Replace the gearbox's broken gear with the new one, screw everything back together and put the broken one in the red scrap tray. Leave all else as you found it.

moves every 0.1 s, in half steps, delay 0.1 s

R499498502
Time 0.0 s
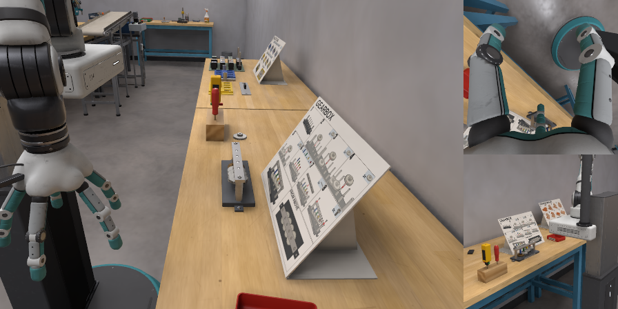C526 R436583349500600500499500600158t500410647i585472647m553573647r447573647l415472647e412437401

B502495500
B505486500
B508478500
B508478500
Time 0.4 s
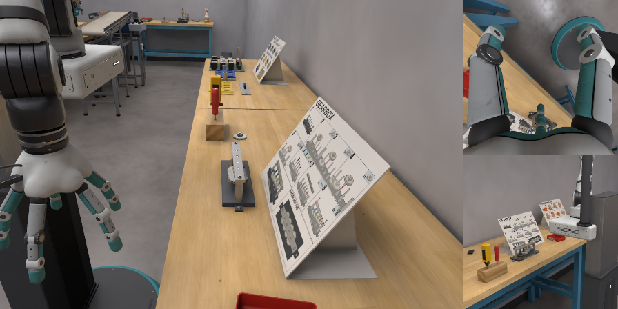C526 R437583346500600500499500600158t500410647i585472647m553573647r447573647l415472647e412437399

hold
hold
hold
hold
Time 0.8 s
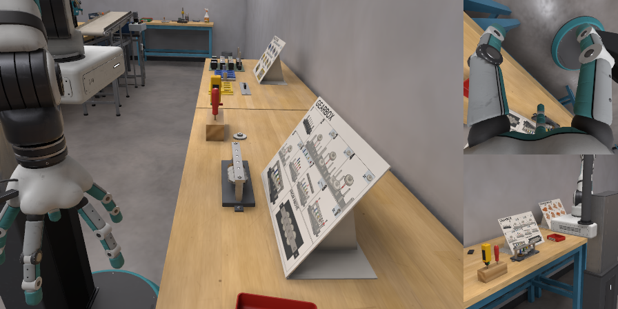C526 R439583340500600500499500600158t500410647i585472647m553573647r447573647l415472647e415436393

hold
hold
hold
hold
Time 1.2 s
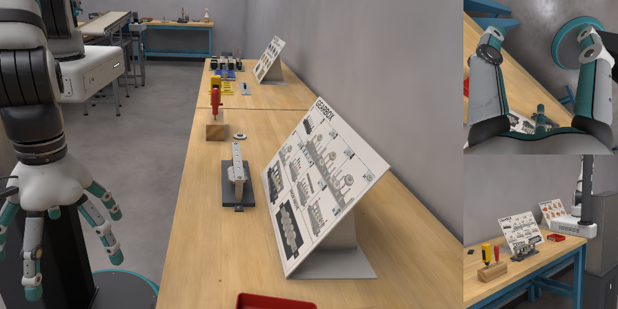C526 R439583341500600500499500600158t500410647i585472647m553573647r447573647l415472647e415437393

hold
R511500532500508500500
R526502564500516500500
R535504587500524500500
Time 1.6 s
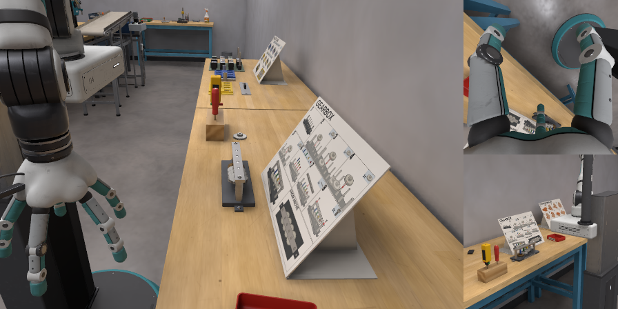C526 R440584345500600500503500600158t500410647i585472647m553573647r447573647l415472647e415436394

R538504597500528500500
R540504601500532500500
R540504601500534500500
R540506601501536498500
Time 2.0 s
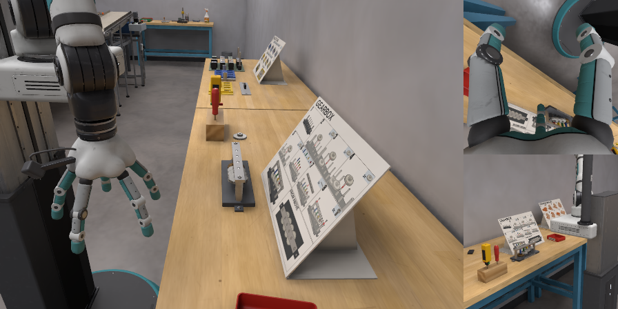C526 R449585365499600500524500597158t500410647i585472647m553573647r447573647l415472647e420432403

R540506601501538498500
R540506601501538498500
R540504601501540498500
R540504601501542498500
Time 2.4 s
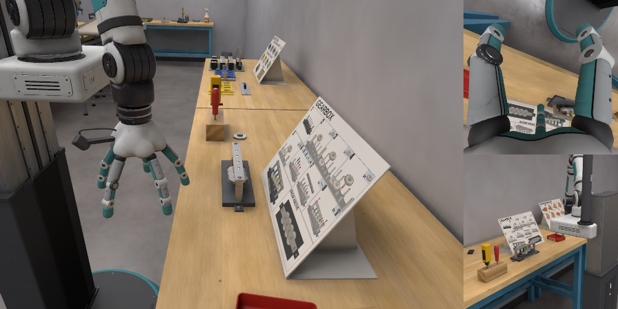C526 R459586390500600500554500584158t500410647i586472647m553573647r447573647l415472647e427430415

R540506601501544498500
R541506599501544498500
R541506599503546500500
R540506601503546500500
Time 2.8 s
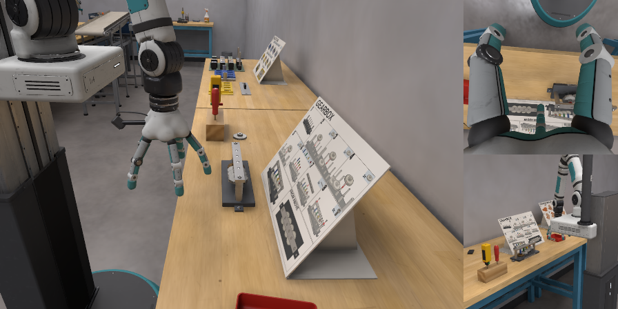C526 R467587409500600499576501565158t500410647i586472647m553573647r447573647l415472647e432430423

R540506601501548498500
R541504599501548498500
R541504599503548500500
R541506599503550500500
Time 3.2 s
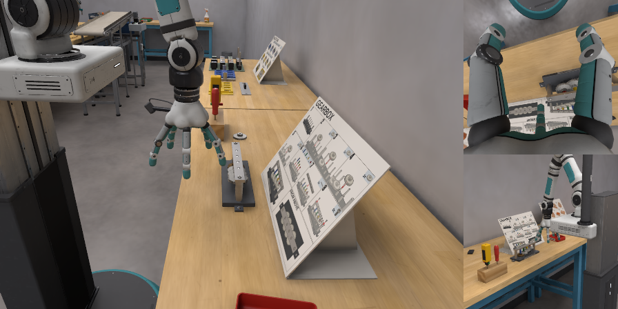C526 R475589431500600499594501535158t500410647i586472647m553573647r447573647l415472647e438431435

R541506599503550500500
R541504599501550498500
R539504598501550498500
R539506598504548498500
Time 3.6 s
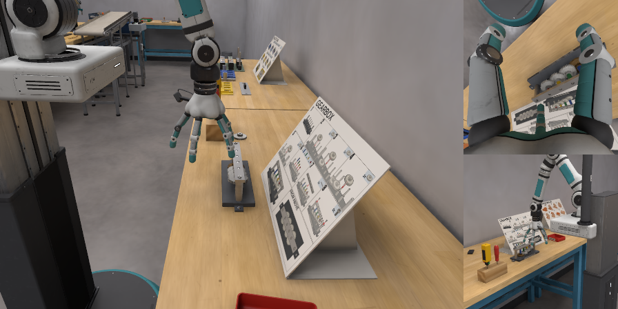C526 R484590452500600499600500498158t500410647i586472647m553573647r447573647l414472647e443434447

R542506598504548498500
R542504598503550500500
R542504598503550500500
R541504599501548498500
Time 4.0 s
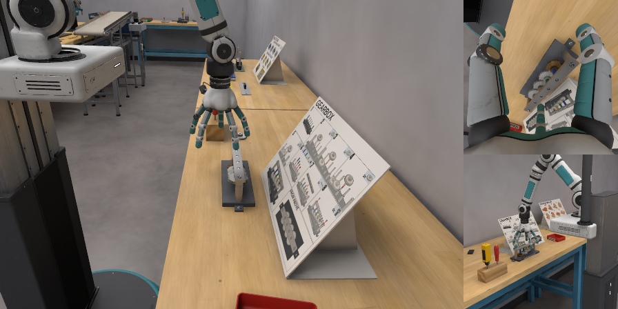C526 R493592474500600500592500462158t500410647i586472647m553573647r447573647l414472647e447438458

R539504598500546500500
R539504598503546500500
R541506596503546500500
R541506596501544498500
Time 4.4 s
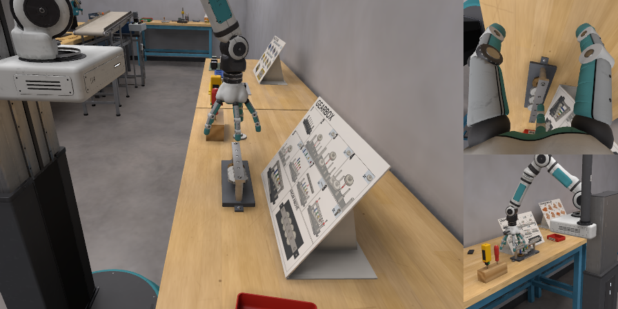C526 R502593496500600500574500432158t500410647i586472647m553573647r447573647l414472647e450445470

R539504598501544498500
R539504598501542498500
R539504598501540498500
R539504598503538500500
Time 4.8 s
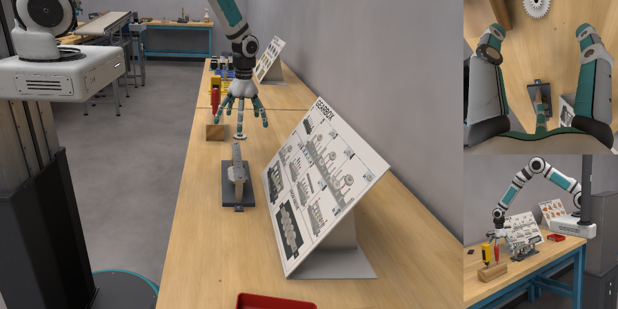C526 R511595518500600499548499412158t500410647i586472647m553573647r447573647l414472647e453454480

R538504597503538500500
R539504595501536498500
R539504598501534498500
R539504598501532498500
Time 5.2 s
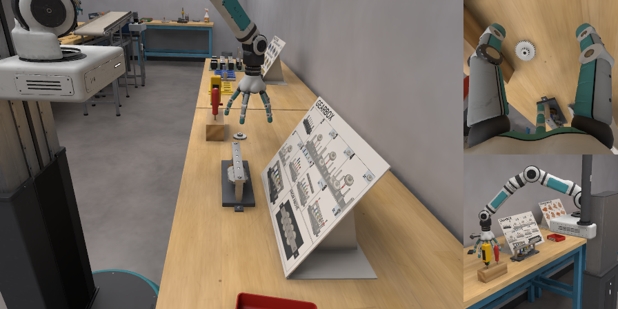C526 R520596539500600500522500402158t500410647i586472647m553573647r447573647l414472647e456467490

R536504593501528498500
R530502578501522498500
R522500556501516498500
R510498529
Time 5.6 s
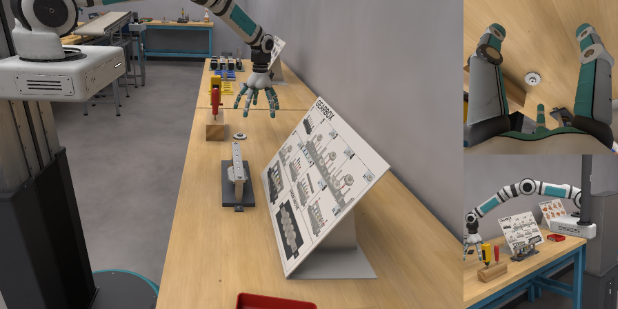C526 R528597558500600499503499400158t500410647i586472647m553573647r447573647l414472647e458486498

hold
hold
hold
R500498497
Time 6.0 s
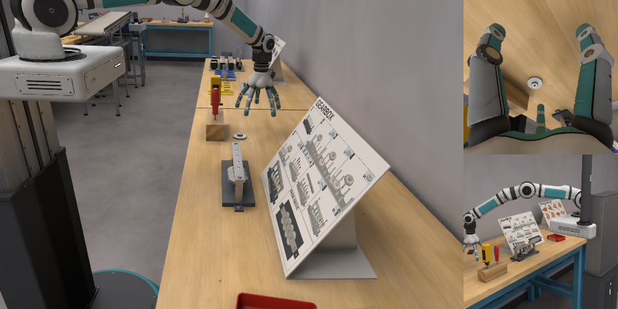C526 R529597560500600500501500400158t500410647i586472647m553573647r447573647l414472647e458491500

R494498498
R473496499
R448492502503500500500
R439490500
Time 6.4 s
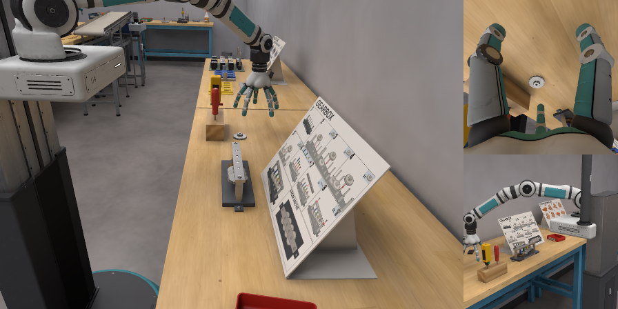C526 R525597561500600500501500400158t500410647i586472647m553573647r447573647l414472647e457489500

R443492498
R458496498
R471496498
R477498497
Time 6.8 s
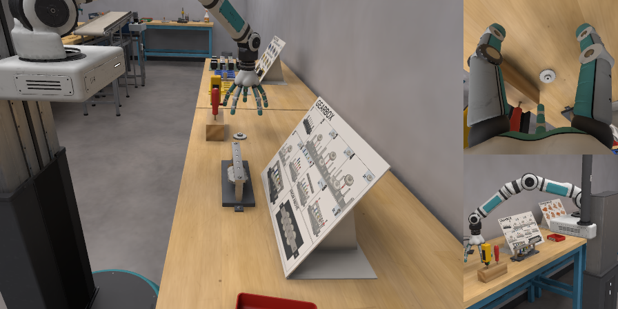C526 R514596561501600501501501400158t500410647i586472647m553573647r447573647l416472647e453477501

R477498497
Rl496500498
R494496498l497500499
hold
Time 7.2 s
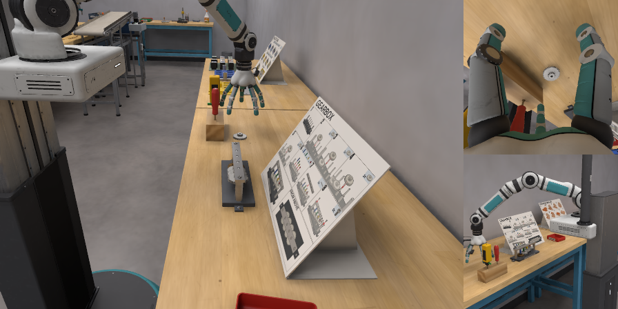C526 R512596561500600501501501400158t500410647i586472647m553573647r447573647l417472647e451475501

Rl496500499
R500496497t500502500i498501500m499499500r501499500l499500499
R511494499t500505500i495502500m497496500r503496500l503502499
R524490499t500508500i492503500m495493500r505493500l507503499
R521478499t500510500i491503500m494492500r506492500l509503500
R511462499t500510500i491503500m494492500r506492500l510503500
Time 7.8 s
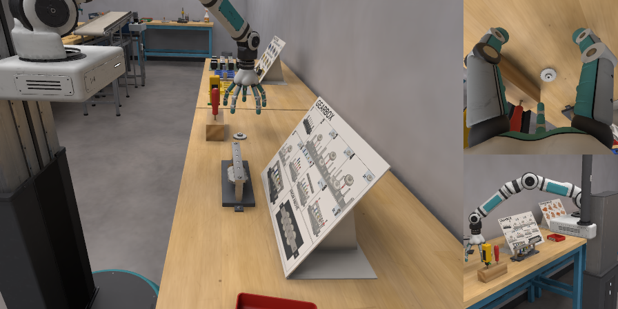C526 R515595561500600501501501400150t500417647i578475647m549567647r451567647l422475647e453477501

R504444498500498500500t500508500i490503500m494492500r506492500l510503500
R498434496t500506500i490503500m494491500r506491500l511503500
R497426498t500505500i490503500m494491500r506491500l511503500
R498424499t500506500i490503500m494491500r506491500l511503500
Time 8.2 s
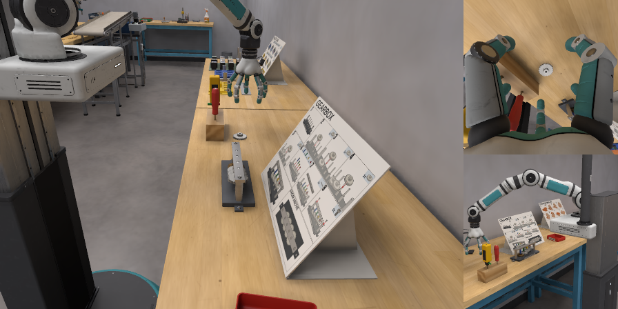C526 R516583561500600501502501400126t500428647i567478647m541557647r459557647l434478647e452472499

R496426499500498500500t500507500i490503500m494491500r507491500l511504500
R493428499t500508500i489503500m493491500r507491500l511504500
R486428499t500508500i489503500m493491500r507491500l511504500
R478430503500498500500t500508500i489504500m493491500r507491500l511504500
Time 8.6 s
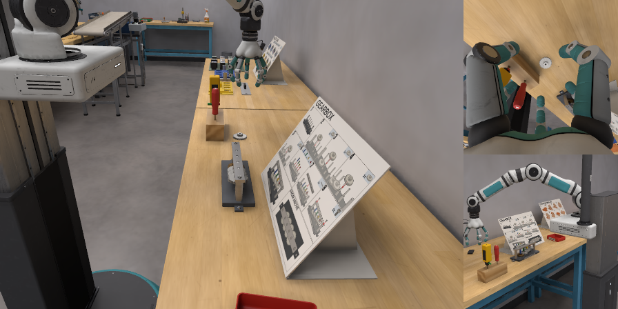C526 R516568561500600501503501400102t500436647i554482647m534546647r467546647l447483647e448463496

R463444504t500508500i495502500m497496500r503496500l505502500
R452460505499498502500t500509500i495502500m497496500r503496500l504501500
R443480508t500510500i496501500m498497500r502497500
R433496510500498500500t500503499i495502499m497496499r503496499l505501499
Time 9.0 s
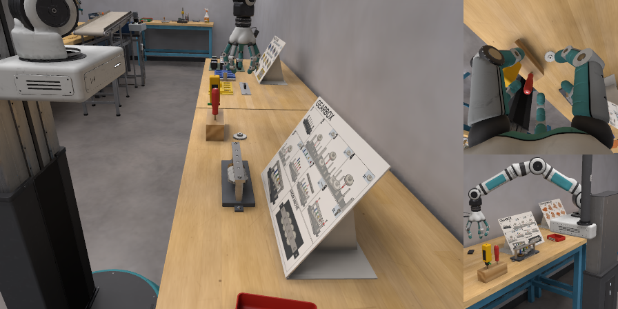C526 R508557563500600501504501400085t500447647i546485647m529540647r472539647l455485647e443455494

R429508512t500512497i481506495m488484495r512484495l518506495
R430512511t500503500i499500500m499499500r500499500l500501500
R434514509500498500500t500506499i496501499m497496499r503496499l504501499
R438512507t500498501i509497502m505507502r495507502l491497502
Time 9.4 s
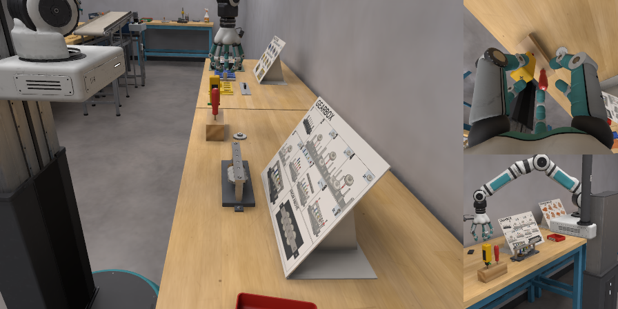C526 R493560565500600501505501400066t500455646i537488645m523531645r477531645l463488645e436449495

R451508507
R465506505
R482502501
Rm501501500r499501500
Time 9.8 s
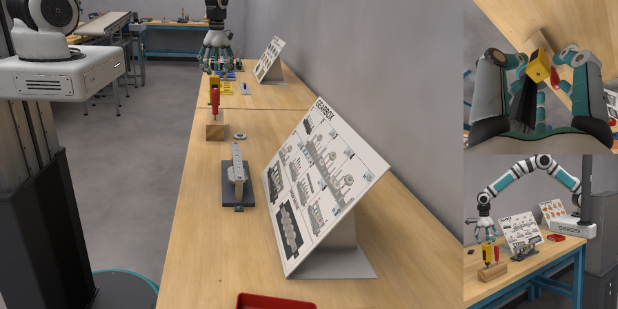C526 R484562567500600501506501400074t500454646i543486647m526536647r474536647l457486646e432447496

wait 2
R497498498
hold
R495496496
R494496495
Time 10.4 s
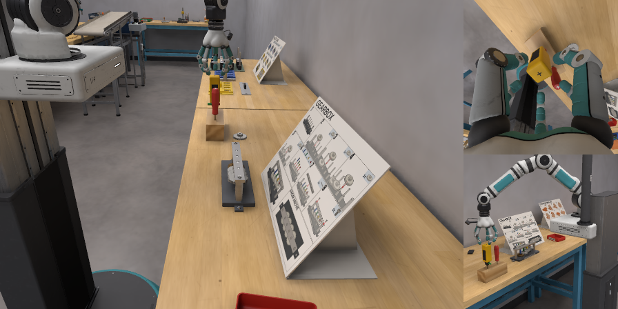C526 R484562567500600501506501400076t500454646i544486647m527537647r473537647l456486646e431447496

R495496496
hold
hold
R498526499
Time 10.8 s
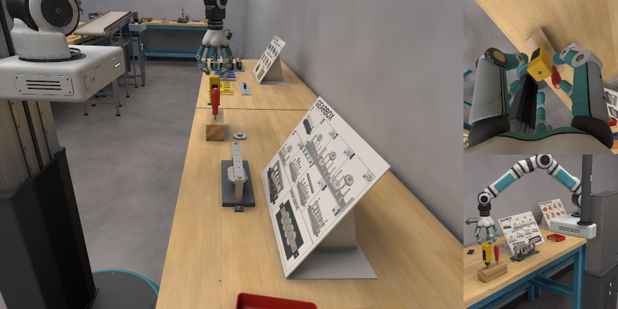C526 R483562567500600501506501400076t500454646i544486647m527537647r473537647l456486646e431446495

R498554499500498500500
R498578499
R498586499500498500500
R497582498
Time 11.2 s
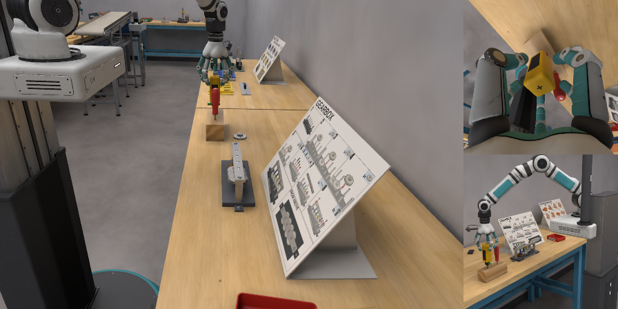C526 R483575567500600500507500400076t500454646i544486647m527537647r473537647l456486646e433451499

R497566498
R498546499
R498532499
R497516498
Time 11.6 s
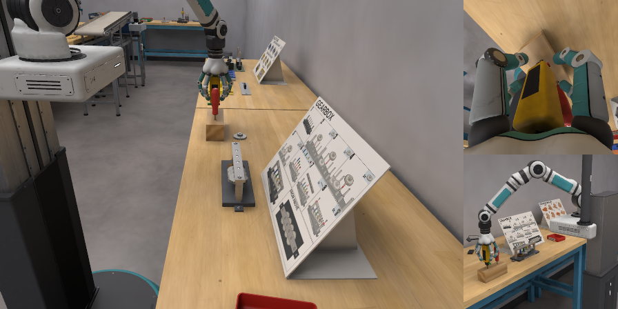C526 R483588567500600500507500400076t500454646i544486647m527537647r473537647l456486646e437459503

hold
hold
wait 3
R501496498
hold
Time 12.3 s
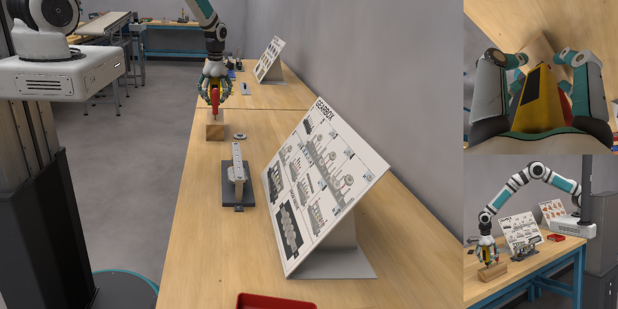C526 R483590567500600500507500400076t500454646i544486647m527537647r473537647l456486646e437461504

hold
hold
Rt500503500i497501500m498497500r502497500l503501500
Rt500504500i495502500m497496500r503496500l505501500
Rt500504500m497496500r503496500
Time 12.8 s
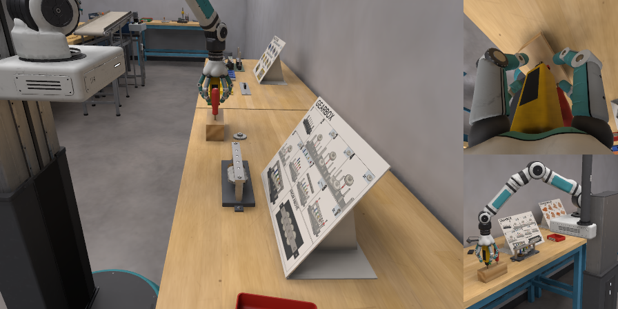C526 R484590567500600500507500400073t500456646i543486647m526536647r474536647l458486646e437461504

Rt500504500i495502500m497496500r503496500l504502500
Rt500504500i495502500m497496500r503496500l504502500
Rt500504500i495502500m497496500r503496500l504502500
Rt500504500i495501500m497496500r503496500l504501500
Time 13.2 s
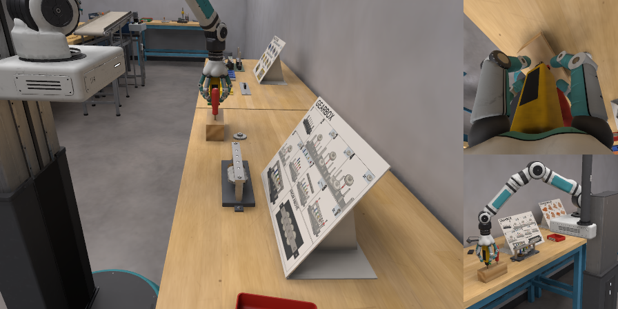C526 R484590567500600500507500400061t500461646i536488647m523531647r478531647l463488646e437461504

Rt500504500i495501500m497496500r503496500l504501500
Rt500504500i495501500m497496500r503496500l504501500
Rt500504500i495502500m497496500r500499500l504501500
Rt500504500i495502500m500500499l504501500
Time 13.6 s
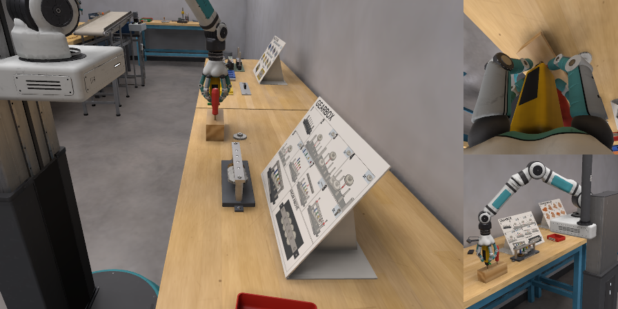C526 R484590567500600500507500400052t500466646i531490647m520527647r480528647l467489646e437461504

Rt500504500i495502500l504501500
Rt500504500i495502500m501501500r500501500l504502500
Rt500504500i495502500l504502500
Rt500504501i500500499l499500500
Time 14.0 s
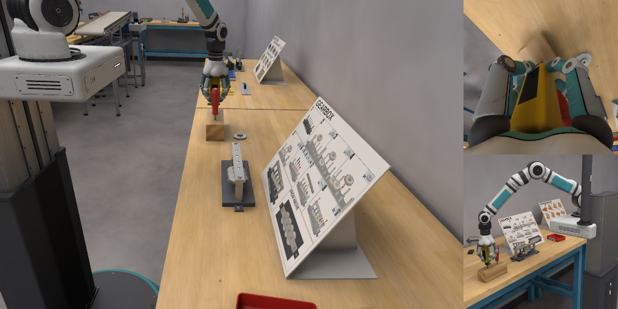C526 R484590567500600500507500400050t500471646i527492647m520528647r480528647l471491647e437461504

Rt500504500l500499500
Rt500500499i496501498m499498499r501498499l503500499
Rt500510494i480506491m489485493r511485493l518505492
Rt500521488i467510481m481474483r519473483l531510482
Rt500528483i460512472m476468475r523467475l539512473
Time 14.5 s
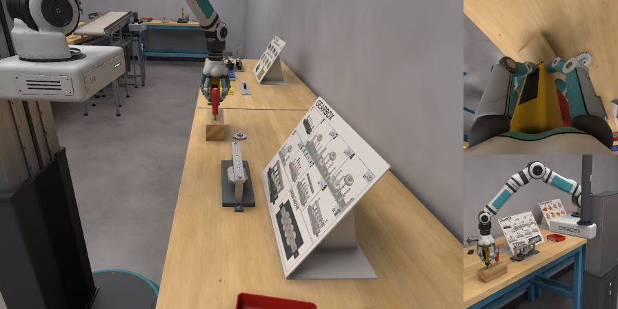C526 R484590567500600500507500400046t500473646i526492646m520527646r481527646l472491647e437461504

R497482498t500527484m478469477r522469477
R497454498i462510473
R497420498
R497398498
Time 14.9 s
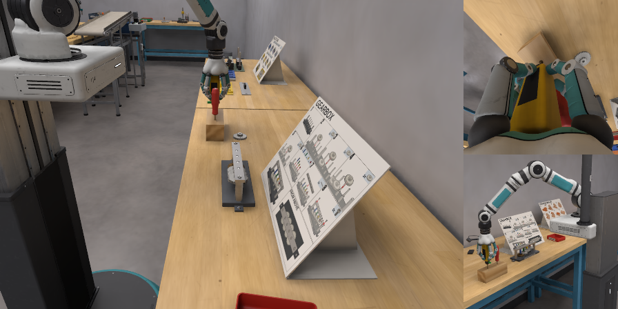C526 R484584567500600500507500400042t500475645i524494646m518526645r482525646l473491646e435456501

R501386496
R506384489
R516392474
R528408456
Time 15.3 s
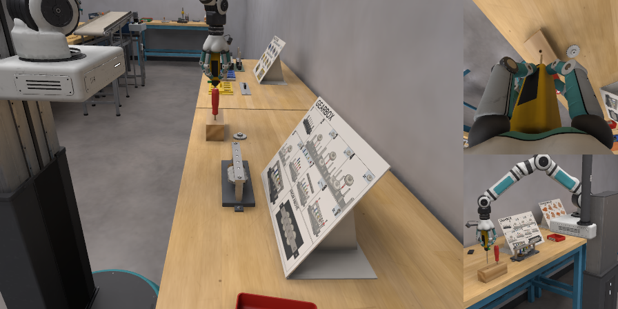C526 R484563566500600501507501400042t500475645i524494646m518526645r482525645l473491646e432447496

R541436436i462508474m480468477
R555468418
R558494408
R558504405
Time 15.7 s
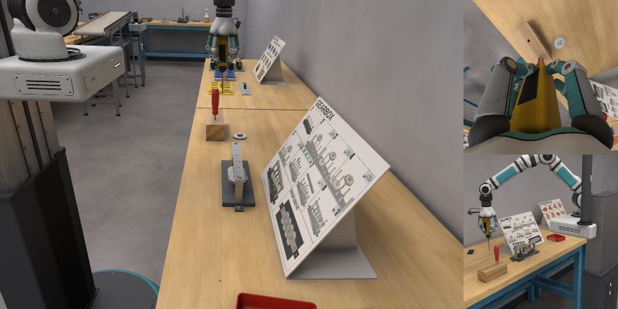C526 R493550554500600501507501400042t500475645i524494646m518525645r482525645l473491646e432440486

R549506401
R540504396
R531506394
R523506391
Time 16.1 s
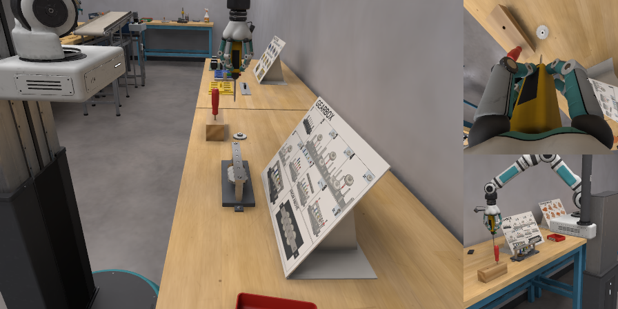C526 R505552533500600501507501400042t500475645i524493646m518525645r482525645l473491646e435437477

R516506390
R510506388
R505506388
R502506389
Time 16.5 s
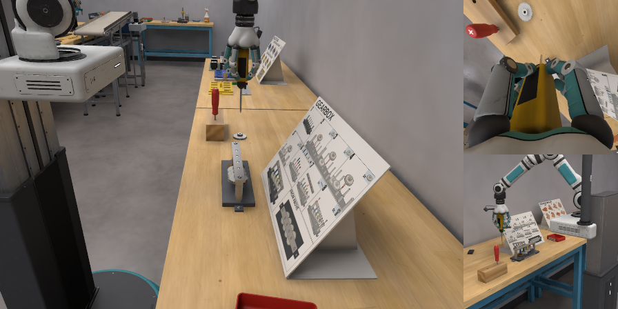C526 R509554509500600501507501400042t500475645i524493646m518525645r482525645l473491646e436433467

R497506388
R496506387
R495506388i462507474m480469478r520470478l539512473
R495508388
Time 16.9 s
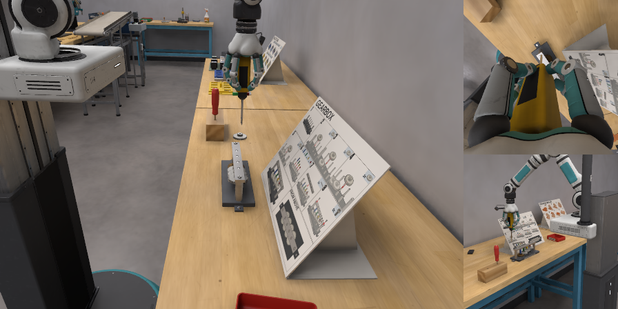C526 R509556485500600501507501400042t500475645i524493646m518525645r482525645l473491646e434430458

R495506388
R495506388
R495506388
R495506388
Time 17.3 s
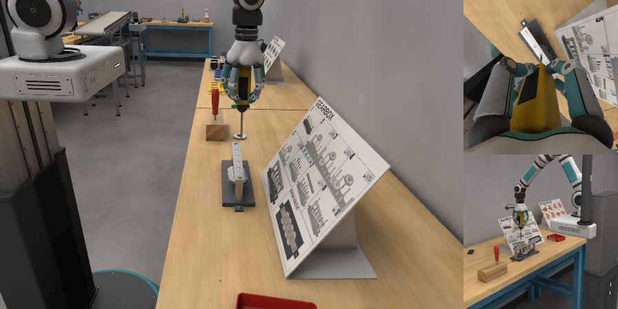C526 R509559461500600501507501400042t500475645i524493646m518525645r482525645l473491646e433428449

R495508388
R496514389
R495522407
R494532437
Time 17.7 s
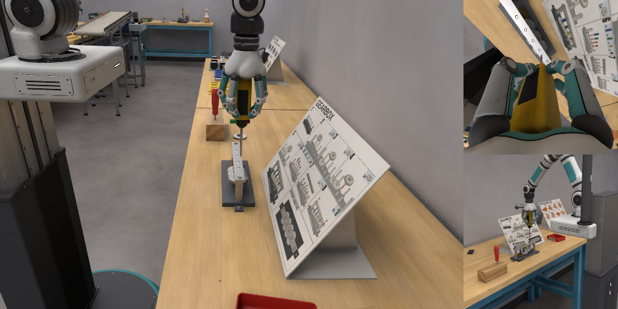C526 R508561438500600501507501400042t500475645i524493646m518525645r482525645l473491646e434428441

R496528466
R497512488t500527483m481469478l539511472
hold
R497496500
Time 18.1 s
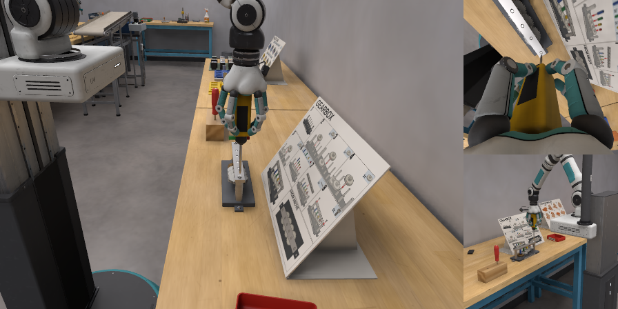C526 R508567428500600501507501400042t500475645i524493646m518525645r482525645l473491646e438431437

hold
hold
hold
R498498499
hold
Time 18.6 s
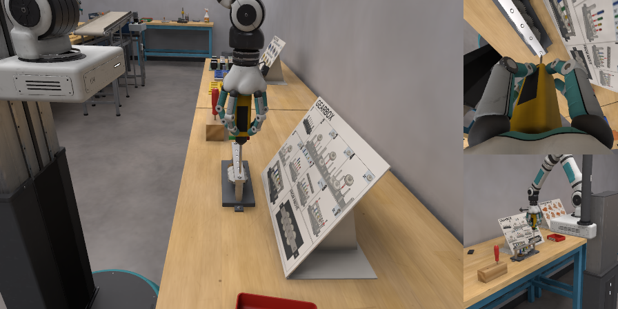C526 R508567429500600500507500400042t500475645i524493646m518525645r482525645l473491646e438431437

Ri461507473m481469479r519470479
hold
R497496500
hold
R498502503
R498506503
R496504502
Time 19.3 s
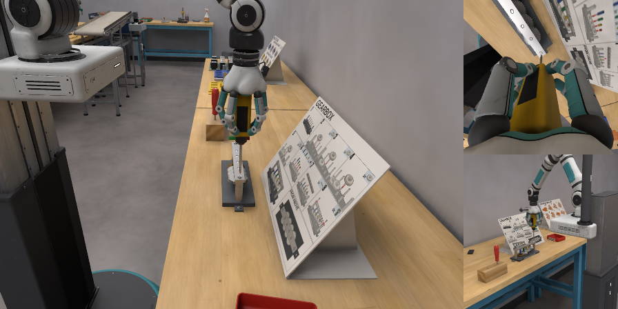C526 R508568429500600500507500400042t500475645i524493646m518525645r482525645l473491646e438431437

R497502500i461506473l540511471
hold
hold
R498498499
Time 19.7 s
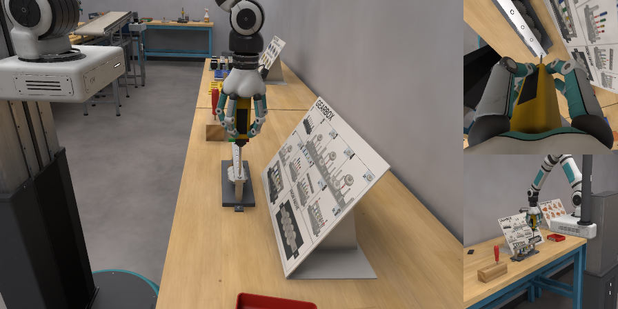C526 R508569429500600500507500400042t500474645i524493646m519525645r482525645l473491646e439431437

hold
hold
hold
R497500498
R497504498i461506474m482470480r518470480
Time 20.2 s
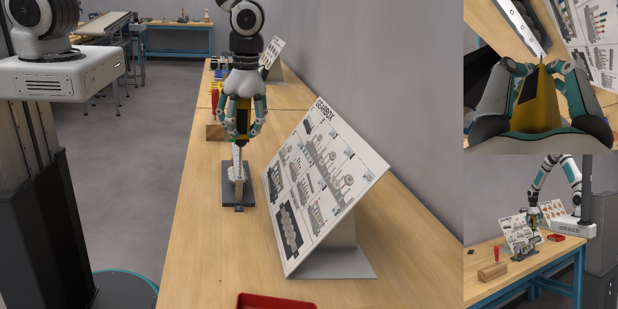C526 R508569429500600500507500400042t500474645i524493646m519525645r482525645l473491646e439431437

R497506500
R497504500
R498506499
R497508498
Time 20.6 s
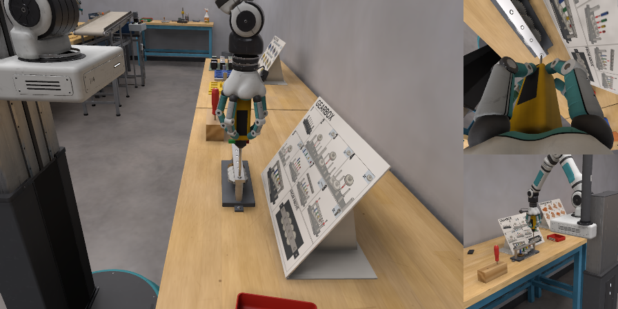C526 R508570429500600500507500400042t500474645i524493646m519525645r482525645l473491646e440432437

hold
hold
hold
R497510500
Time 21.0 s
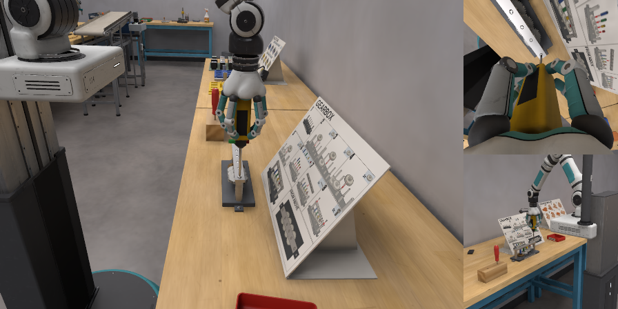C526 R508570429500600500507500400042t500474645i524493646m519525645r482525645l473491646e440432437

hold
hold
hold
hold
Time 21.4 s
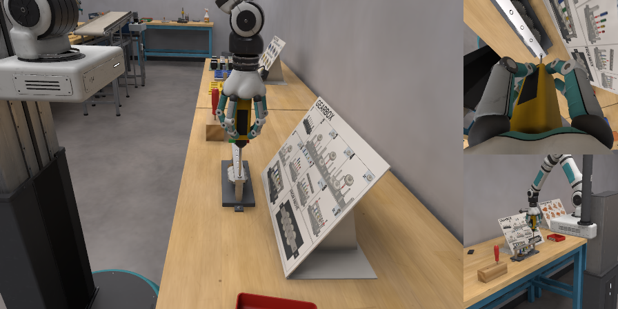C526 R508570429500600500507500400042t500474645i524493646m519525645r482525645l473491646e440432437

R496510499
Rm482471481r517471481l540510472
R496510499
hold
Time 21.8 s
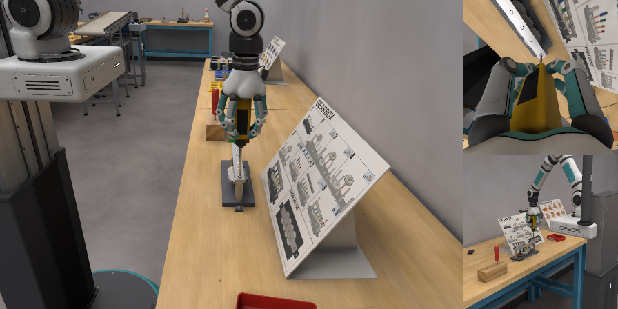C526 R508570429500600500507500400042t500474645i524493646m518525645r482525645l473491646e440432437

R497510498
hold
R496510499
R496510499
